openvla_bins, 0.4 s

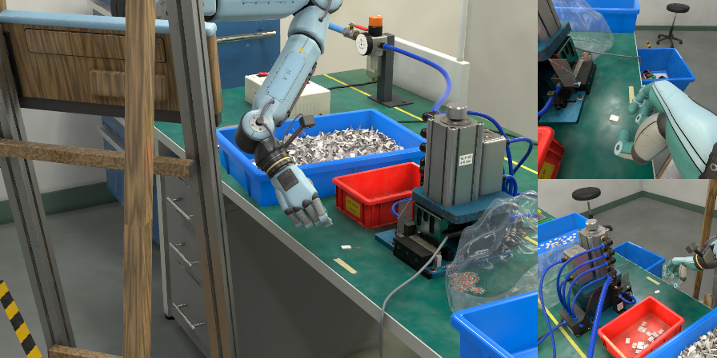R 119 86 1817, 57 72 39, 16 37 -92, 14, tips 17 27 107, 17 67 108, 6 43 74, -10 40 66, -22 39 59. Camera 820, -1 -93 -38

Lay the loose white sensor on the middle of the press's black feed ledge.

155 154 130 126 123 139 38 128 128 128 128 128 128 128 128 128 128 128 128 128 128 128
